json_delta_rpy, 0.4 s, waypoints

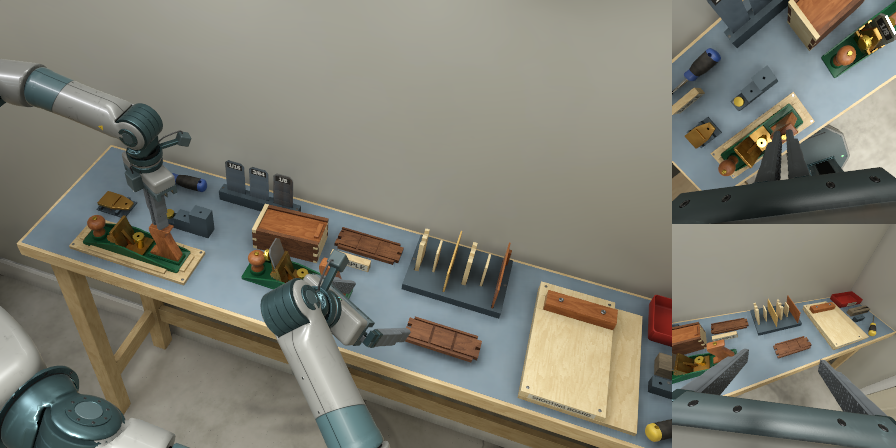R 565 -415 236, 73 -15 -67, -21 -98 0, 128. L 547 129 134, 1 0 -100, -21 -98 0, 10. Base. Camera -80 -747 1200, 58 38 -72, 59 -81 4

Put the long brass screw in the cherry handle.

{"right": {"position": {"x": -0.2, "y": 0.5, "z": 0.3}, "rotation": {"roll": 0.2, "pitch": 0.1, "yaw": 0.4}}, "left": {"position": {"x": -0.9, "y": 0.6, "z": -0.4}, "rotation": {"roll": 0.1, "pitch": 0.1, "yaw": -59.1}, "grip": 0.00}, "base": {"forward": 0.2, "left": -0.4, "turn_left": 0.0}}
